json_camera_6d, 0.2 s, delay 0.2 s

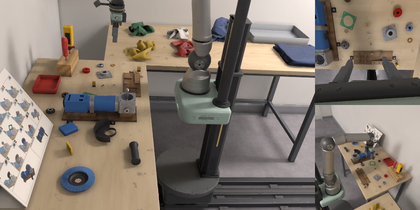R -199 -317 1499, -14 84 52, -15 -53 83, 67. Camera 847, 8 -83 -55
{"arm": {"position": [-0.199, -0.317, 1.499], "rotation": [-0.978, -0.036, -0.204, -0.154, -0.534, 0.832], "gripper": 0.067}}

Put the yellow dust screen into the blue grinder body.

{"arm": {"position": [-0.221, -0.242, 1.437], "rotation": [-0.949, -0.046, -0.313, -0.248, -0.506, 0.826], "gripper": 0.067}}
